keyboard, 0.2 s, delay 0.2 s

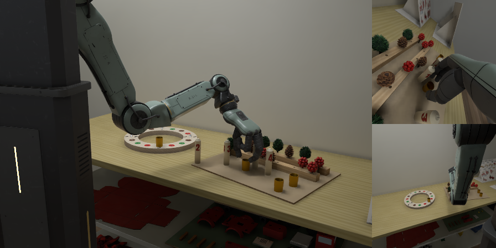R 216 444 1220, 0 100 0, 72 0 -69, 39, tips 19 27 149, 31 86 150, 8 85 150, -13 48 80. Base. Camera 506, 0 26 96, 100 -1 0

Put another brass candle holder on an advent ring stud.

> f7 x5 thumb 0 3 0 index 0 -4 0 middle 0 -4 0
